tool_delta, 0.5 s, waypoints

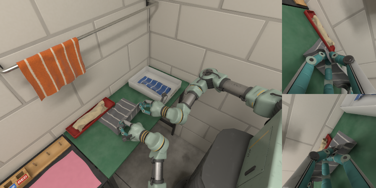R -12 689 589, -76 26 59, 21 97 -16, 6, tips 0 5 144, -14 7 137, -11 -7 144. L -122 692 448, -76 26 60, -20 -97 16, 0, tips 0 8 148, 5 -4 147, -5 -5 148. Base. Camera 1625, -2 72 70, 100 3 0

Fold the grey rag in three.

R500539476497500500539t500524479i487477479m539491468 L500462477505500500553t500465473i464522461m538525458 B500500500
